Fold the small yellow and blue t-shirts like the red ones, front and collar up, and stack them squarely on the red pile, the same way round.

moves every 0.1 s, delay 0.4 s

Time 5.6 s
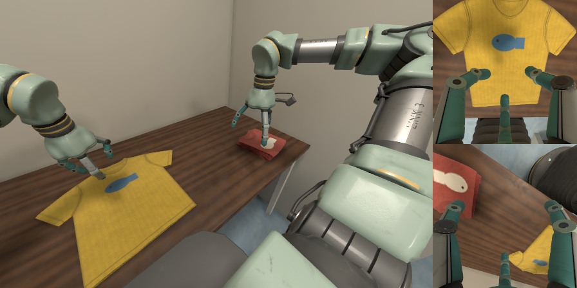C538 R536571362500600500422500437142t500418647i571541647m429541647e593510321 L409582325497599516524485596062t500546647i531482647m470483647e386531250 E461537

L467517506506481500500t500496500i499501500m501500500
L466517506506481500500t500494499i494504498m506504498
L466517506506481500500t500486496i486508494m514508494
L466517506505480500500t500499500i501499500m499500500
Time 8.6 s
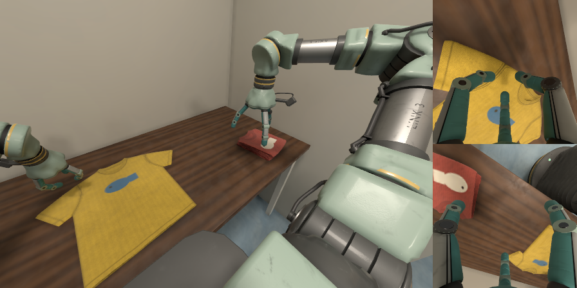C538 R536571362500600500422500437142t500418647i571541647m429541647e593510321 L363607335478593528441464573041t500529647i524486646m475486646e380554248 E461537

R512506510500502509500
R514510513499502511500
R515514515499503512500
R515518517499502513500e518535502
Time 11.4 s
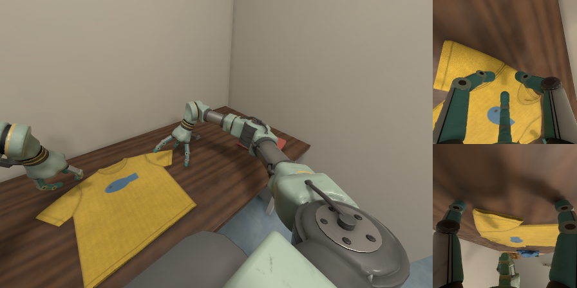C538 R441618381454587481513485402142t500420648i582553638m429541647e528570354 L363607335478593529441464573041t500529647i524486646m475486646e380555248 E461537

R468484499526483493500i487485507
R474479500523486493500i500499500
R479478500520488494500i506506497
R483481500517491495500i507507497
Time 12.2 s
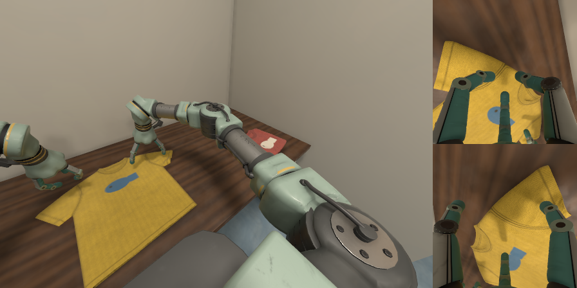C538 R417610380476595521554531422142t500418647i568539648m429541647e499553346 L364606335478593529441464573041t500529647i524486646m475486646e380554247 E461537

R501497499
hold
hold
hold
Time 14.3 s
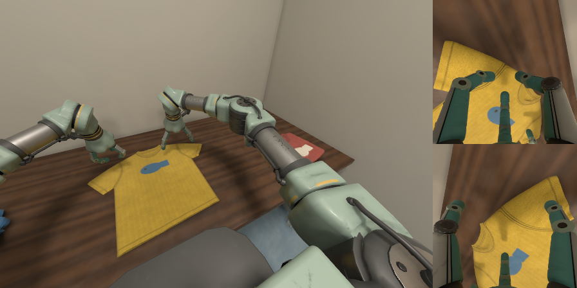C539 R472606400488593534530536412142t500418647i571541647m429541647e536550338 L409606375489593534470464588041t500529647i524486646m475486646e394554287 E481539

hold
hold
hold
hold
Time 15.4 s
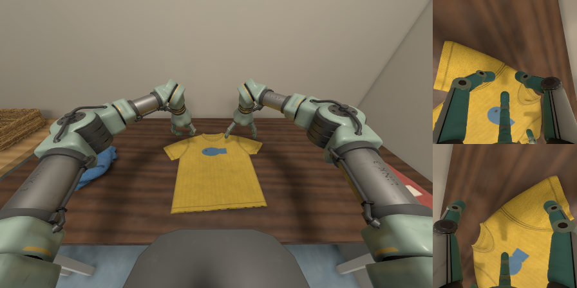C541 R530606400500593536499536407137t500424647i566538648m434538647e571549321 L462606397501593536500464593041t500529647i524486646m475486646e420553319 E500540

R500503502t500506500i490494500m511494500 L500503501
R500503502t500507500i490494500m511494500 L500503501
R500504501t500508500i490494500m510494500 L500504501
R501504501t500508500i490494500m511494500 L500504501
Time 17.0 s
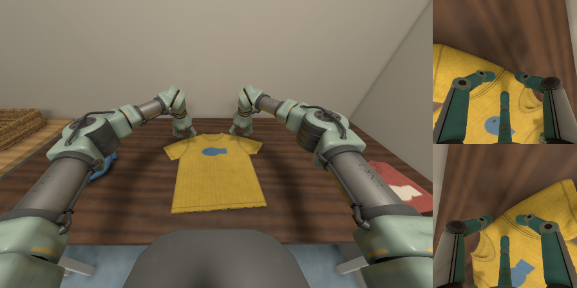C541 R531612405500593536499536407043t500468646i525514647m476514646e565554322 L462612401501593536500464593041t500529647i524486646m475486646e423557320 E500540

R500504501 L500503501
R501504501 L500503501
R501504501 L500504501
R501504500 L500504500
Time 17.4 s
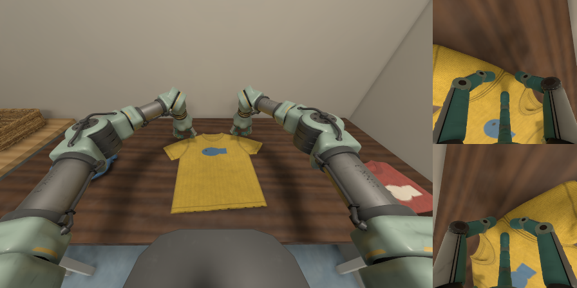C541 R531614407500593536499536407024t500476644i516509643m484509643e563555322 L462614401501593536500464593041t500529647i524486646m475486646e424558320 E500540

R500504499 L501504500
R500504499 L500504500
R500504499 L500504499
R500504499 L500504499
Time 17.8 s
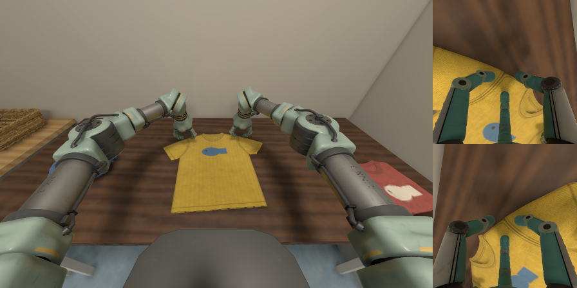C541 R531616408500593536499536407041t500471646i524514647m475514646e561557322 L462616402501593536500464593041t500529647i524486646m475486646e425560320 E500540

R501504498 L500505499
R501504498 L500505499
R501504498 L500504499
R501504498 L501503499
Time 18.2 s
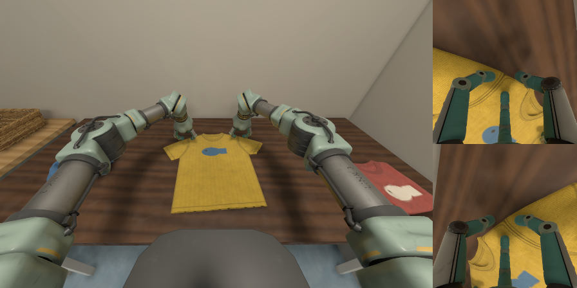C541 R531618408500593536500536407041t500471646i525514647m475514646e560558322 L462618403501593536500464593041t500529647i524486646m475486646e425561320 E500540

hold
R500501497 L500501499
hold
hold
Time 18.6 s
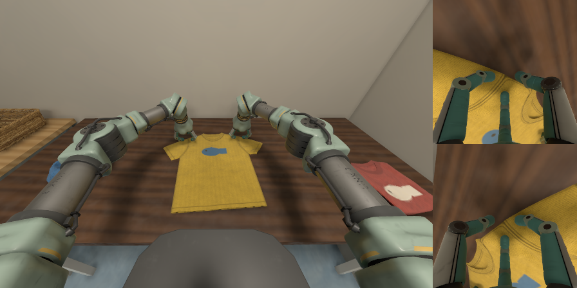C541 R531620408500593536499536407041t500471646i525514647m475514646e559559322 L462620403501593536500464593041t500529647i524486646m475486646e426562320 E500540

hold
R501500498 L500499498
R501501498 L500500498
R500502498i501501500 L500501498
Rm499501501
Li501499500
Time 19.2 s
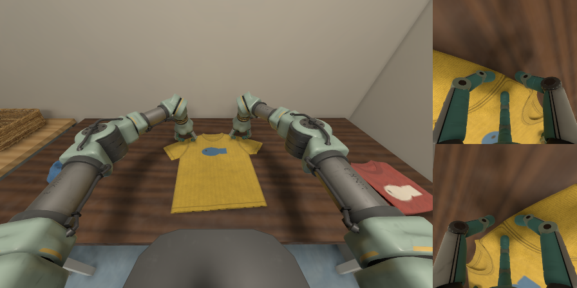C541 R531620408500593536499536407041t500471646i525514647m475514646e559559322 L462620403501593536500464593041t500529647i524486646m475486646e426562320 E500540

R501502498m499501501
hold
Li501499501m500499501
Ri501502501m499502501
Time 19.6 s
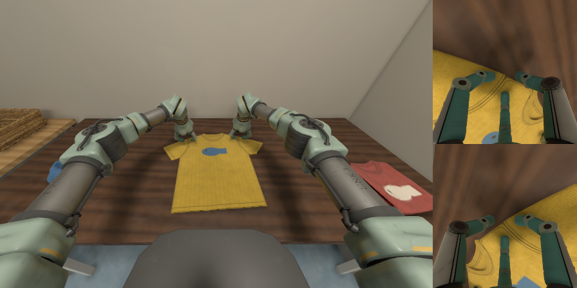C541 R531620409500593536500536407041t500471646i525514646m476514646e559560323 L462621403501593536500464593041t500529647i524486646m475486646e426563320 E500540

Li502498501
Rt500504501i497499501m504499501 L500501499t500495500i496502500m504502500
Rt500504500i496499500m504498500 Lm505502500
Rt500505500i496498500m504498500 Lt500495500i496502500m505502500
R501502498t500506500i496498500m504498500 Lt500495500i496502500m505502500
Ri496499500m504499500 Lt500495500i496502500m505502500
Rt500505500i496499501m504499501 Lt500495500i496502500m505502500
Rt500505500i496499501m504499501 Lt500495500i496502500m505502500
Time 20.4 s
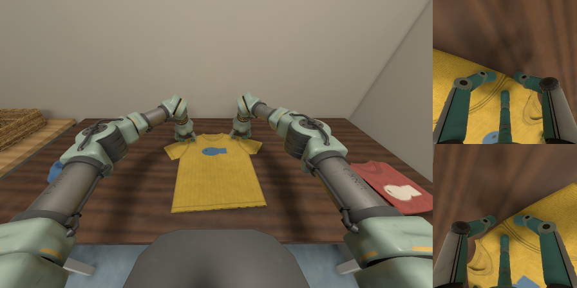C541 R531621409500593536499536407034t500474647i522512646m478512646e559560323 L462621403501593536500464593033t500525647i521488646m478488647e426563321 E500540

Rt500505500i496499501m505499501 Lt500495500i496502500m505502500
Rt500505500i495498500m506499500 Lt500495500i496502500m505502500
Rt500505500i495498500m506498500 Lt500495500i496502500m505502500
Rt500505500i495498500m506498500 Lt500495500i496502500m506502499
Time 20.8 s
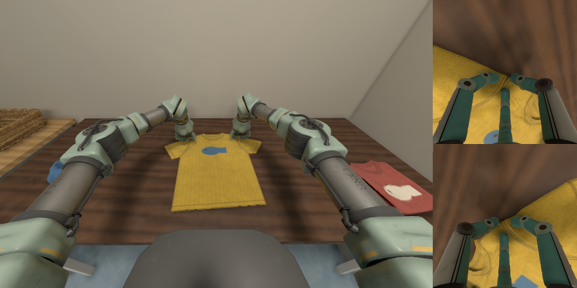C541 R531621409500593536500536407024t500481647i518509646m481509647e559560323 L462621403501593536500464593023t500519647i517491646m482491647e426563320 E500540

Rt500505500i495498500m506498500 Lt500495500i496502500m506502499
Rt500505500i495498500m507498499 Lt500495500i496502500m506502499
Rt500506500i495497500m507498499 Lt500495500i496502500m505502500
Rt500506500i495497500m507499500 Lt500495500i496502500m505502500
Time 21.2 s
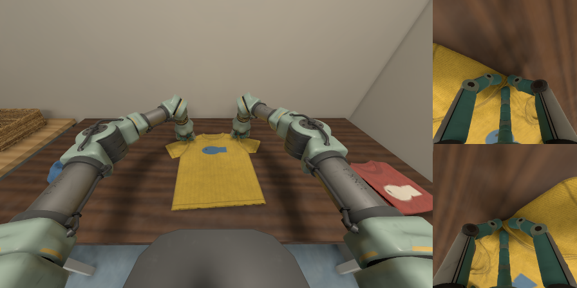C541 R531621409500593536499536407013t500487647i513507647m485506647e559560322 L462621403501593536500464593012t500512647i513493646m486494647e426563320 E500540

Rt500506499i495497499m506498499 Lt500495500i496502500m505502500
Rt500507499i493497499m507498499 Lt500494499i495503499m506503499
Rt500509495i489495494m511495494 Lt500494499i494503500m507504499
Rt500521487i474486481m527487481 Li494504499m508504498
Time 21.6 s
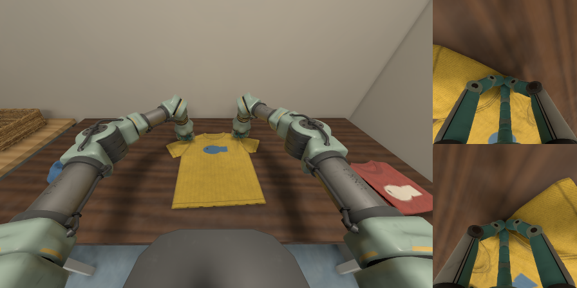C541 R531621409500593536499536407002t500493648i508504647m491503647e559560322 L462621403501593536500464593002t500507647i509495647m491496647e426563320 E500540

Rt500531477i462479464m538480464 Li493505498
Rt500533473i460478458m541478458 Lt500482490i482511487m520511486
Rt500533474 Lt500471480i468519472m533519471
Ri460477459 Lt500463471i461523458m541524456
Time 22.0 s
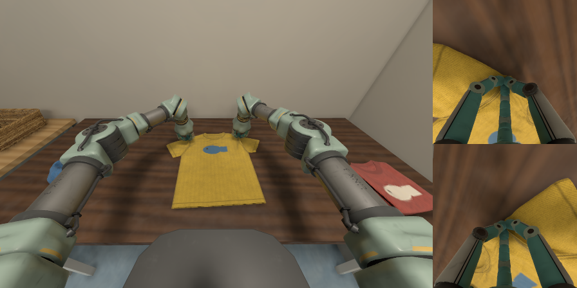C541 R531621409500593536499536407000t500496648i508503648m492503648e559560323 L462621403501593536500464593000t500506649i507495649m493496649e426563321 E500540

hold
hold
Lt500465472
R500501498 L500500499
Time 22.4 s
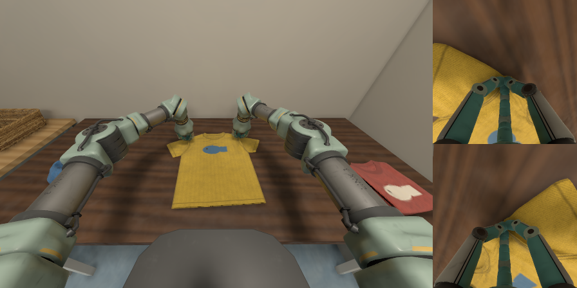C541 R531621409500593536500536407000t500498647i507504648m492503648e559560322 L462621403501593536500464593000t500504648i504496648m494497649e426563320 E500540

hold
R500502497
L500501499
hold
R500502498
hold
R500503498
L500502499
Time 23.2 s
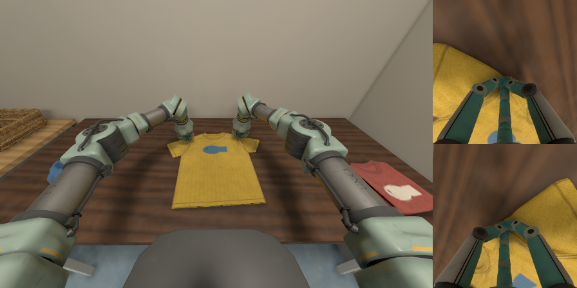C541 R531621409500593536499536407000t500498647i507504648m492503648e559560323 L462621403501593536500464593000t500504648i504496648m494497649e426563321 E500540

hold
hold
hold
hold
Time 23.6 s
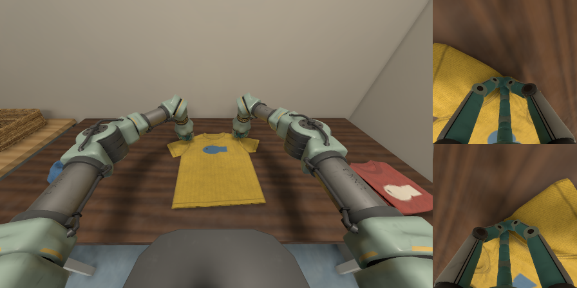C540 R531621409500593536499536407000t500498647i507504648m492503648e559560323 L462621404501593536500464593000t500504648i504496648m494497649e426563321 E500540

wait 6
R500504498
hold
hold
R500501497 L500500499
R500498497 L500497498
R500493497500500500500 L500492498
R500488497 L500487498501500500500
R500483496501500500500 L500482497
R501480495t500531475 L500479497
R501479495502500500500 L501479497501500500500
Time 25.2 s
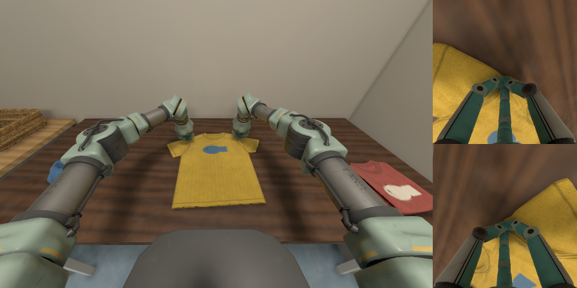C541 R531621409500593536500536407000t500498647i507504648m492503648e559560323 L462621403501593536500464593000t500504648i504496648m494497649e426563321 E500540

R500479496 L501480497501500500500
R500481497 L501480498502500500500t500500499i499502499m502502498
R500480497501500500500 L500481498
R500482496 L500483497t500499498
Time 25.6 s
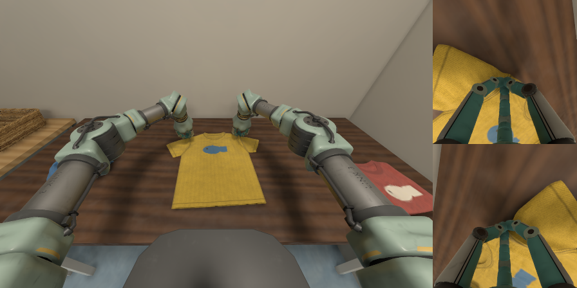C541 R531616408500593536500536407000t500498646i506505648m492503648e562556322 L461616403501593537500463593000t500504648i504496648m495496649e424559320 E500540

R500484496501500500500 L500484497
R500488497 L501488497t500494497i493505496m508504496
R500491498 L500491498501500501500t500492496i491506494m510505494
Lt500495497i494504496m507503496
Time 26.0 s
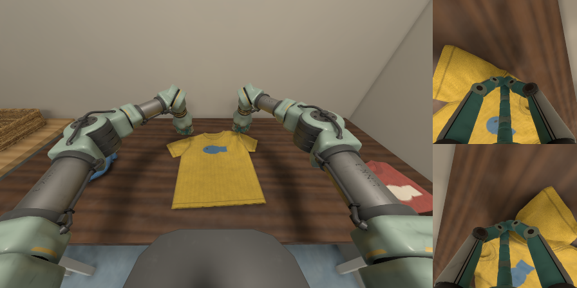C541 R531610408500593538500538407000t500498646i506505648m492503648e563553322 L462610402501592538500462592000t500507649i506495649m493496649e423556320 E500540

R500497498 L500496499t500496498i496503498m505502497
L500498499500500500500i495503498m506502497
Lt500495498i495503497m506503497
hold
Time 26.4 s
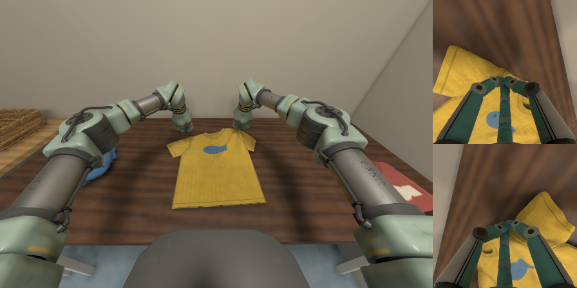C541 R531606407500592539500539408000t500498646i506505648m492503648e564550322 L462606402500592539500461592000t500507648i506496648m493497648e423554320 E500540

Lt500496498m506503497
hold
Lt500496497
L501498498
Lt500495497i494504496m507503496
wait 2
L501500498
L501501499t500506500i504498500m497497499
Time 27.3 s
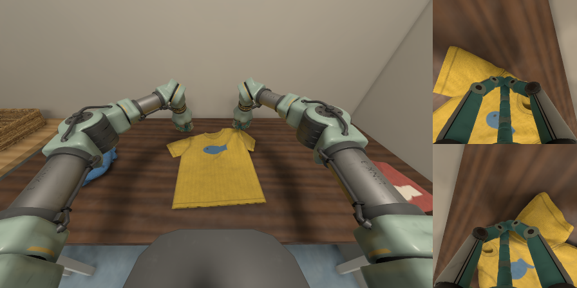C541 R531606407500592538500538408000t500498646i506505648m492503648e564550322 L462605402500592539500461592000t500507647i506496647m493496648e423553320 E500540

L501503499t500525501i521488501m480487501
L500503500499500500500t500533500i531482500m470482500
L501504500t500528499i528484499m472484499
L501505500499500500500t500517498
L502506499499500500500
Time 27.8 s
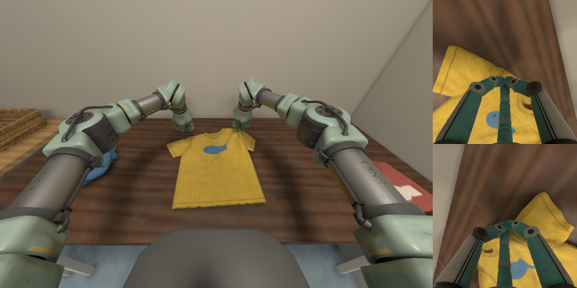C541 R531606407500592538500538408000t500498646i506505648m492503648e564550322 L462606402500592539500461592012t500515648i511493647m489493647e423554320 E500540

L501505499499500500500t500503500
L501505500499500500500i501500500m499500500
L501505500499500500500
L501506500499500500500
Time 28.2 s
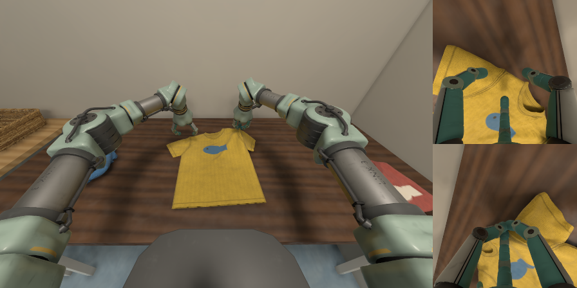C541 R531606407500592538500538408000t500498646i506505648m492503648e564550322 L462608403500593538500462593073t500545646i538478647m462478647e425555320 E500540

L501506500499500500500
L501505500498500500500
L501505500
L501505499
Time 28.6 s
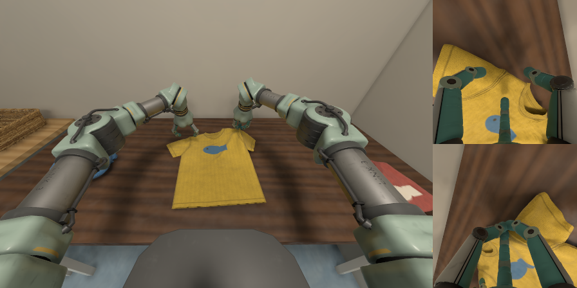C541 R531606407500592538500538408000t500498646i506505648m492503648e564550322 L463611403500593536500464593074t500545647i539477647m461477647e426556320 E500540

L501505499499500500500
L500505500498500500500
L501505500
L501505499498500500500
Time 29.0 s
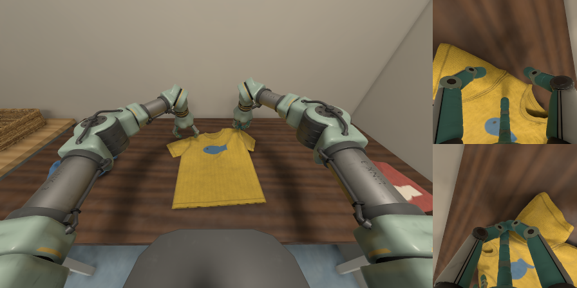C541 R531606407500592538500538408000t500498646i506505648m492503648e564550322 L463613404500594535500465594074t500545647i539477647m461477647e429557321 E500540

L501505499498500500500
L500505499
L499506499
L500506499
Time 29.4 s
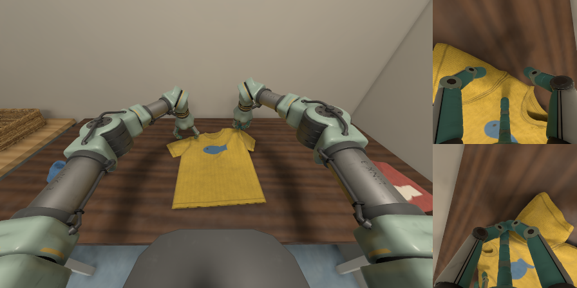C541 R531606407500592538500538408000t500498646i506505648m492503648e564550322 L463615404500595533500467595074t500545647i539477647m461477647e431558321 E500540

L500505499
L500504499
L500503499
L500502498
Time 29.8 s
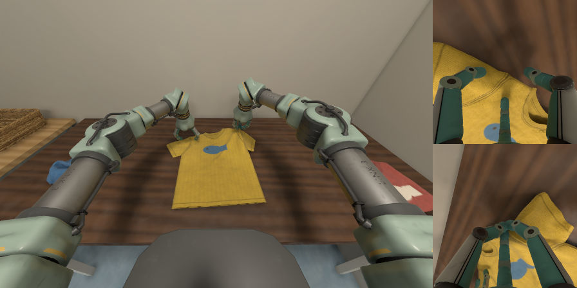C541 R531606407500592538500538408000t500498646i506505648m492503648e564550322 L463618405500595531500469595074t500545647i539477647m461477647e433559322 E500540

L500501498
L500500498
hold
hold
